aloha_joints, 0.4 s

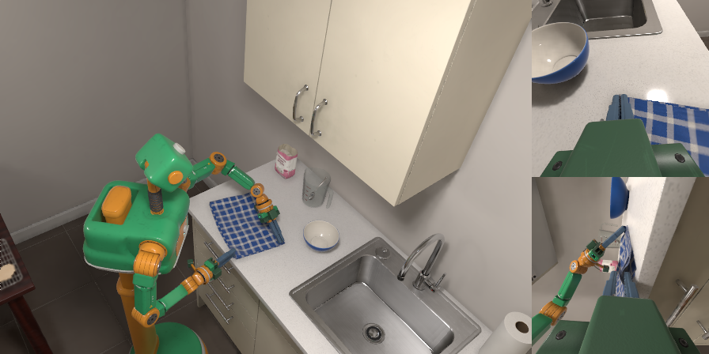R joints -6 19 -57 102 -146 -5 -119, 295 119 27, 56 83 -5, -2 -5 -100, 13. L joints 69 67 -93 84 119 -29 -49, 476 229 21, 54 -47 -70, -67 -75 -1, 2. Torso joints 852. Camera 493 -1044 1597, -6 72 -69, 99 14 7
[1.210, 1.166, -1.621, 1.467, 2.074, -0.500, -0.848, 0.03, -0.104, 0.340, -0.995, 1.784, -2.542, -0.088, -2.084, 0.16, 0.852]

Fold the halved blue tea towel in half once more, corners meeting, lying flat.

[1.209, 1.164, -1.620, 1.464, 2.076, -0.501, -0.850, 0.00, -0.212, 0.422, -0.993, 1.874, -2.561, -0.131, -2.112, 0.16, 0.852]
